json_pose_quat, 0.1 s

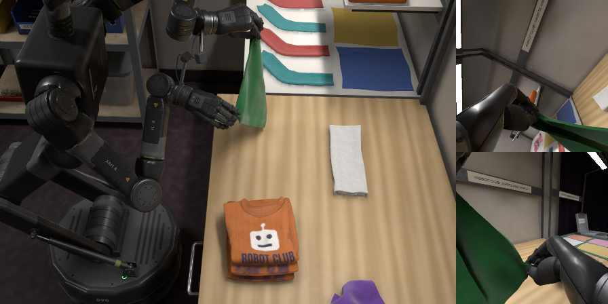R 487 -85 1005, 77 14 -62, 51 -73 46, 0, tips 16 39 124, 22 51 126, 3 46 123, -13 47 122, -28 49 110. L 536 42 1181, 51 49 -71, -83 5 -56, 0, tips 12 -40 125, 21 -52 126, 2 -53 127, -13 -47 122, -28 -49 109. Base. Camera 511 -1157 2009, -3 68 -74, 100 4 0
{"right": {"position": [0.487, -0.085, 1.005], "rotation": [0.096, 0.828, 0.357, 0.422], "gripper": 0.000, "thumb": [0.016, 0.039, 0.124], "index": [0.022, 0.051, 0.126], "middle": [0.003, 0.046, 0.123], "ring": [-0.013, 0.047, 0.122], "little": [-0.028, 0.049, 0.110]}, "left": {"position": [0.536, 0.042, 1.181], "rotation": [0.380, -0.688, 0.617, -0.028], "gripper": 0.000, "thumb": [0.012, -0.040, 0.125], "index": [0.021, -0.052, 0.126], "middle": [0.002, -0.053, 0.127], "ring": [-0.013, -0.047, 0.122], "little": [-0.028, -0.049, 0.109]}, "base": [0.000, 0.000, 0.000]}

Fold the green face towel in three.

{"right": {"position": [0.481, -0.094, 1.016], "rotation": [0.101, 0.817, 0.411, 0.391], "thumb": [0.022, 0.082, 0.097], "index": [0.017, 0.023, 0.111], "middle": [0.005, 0.038, 0.118], "little": [-0.028, 0.050, 0.110]}, "left": {"position": [0.526, 0.055, 1.175], "rotation": [0.349, -0.689, 0.634, -0.041], "thumb": [0.022, -0.086, 0.096], "index": [0.018, -0.024, 0.111], "middle": [0.005, -0.037, 0.118]}}
